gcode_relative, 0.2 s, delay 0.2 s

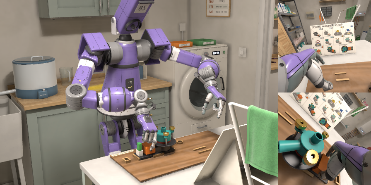R 435 -134 57, -1 -18 -98, 100 -4 0, 32, tips 13 15 124, 13 78 125, 6 45 63, -10 43 56. L 489 188 162, 10 -46 -88, -98 -22 0, 45, tips 15 -6 125, 15 -88 126, 6 -44 74, -10 -40 66. Base. Camera 1665 -889 665, -84 49 -24, 51 86 -3

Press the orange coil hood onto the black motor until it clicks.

T1 G91 G1 X-0.2 Y-0.2 Z5.2 A0.0 B0.0 C0.0 S17.0
T1 M100 (thumb) -0.7 -4.2 2.1
T1 M100 (index) -0.5 3.3 2.3
T2 G91 G1 X0.0 Y0.0 Z0.0 A0.0 B0.0 C0.0 S45.1
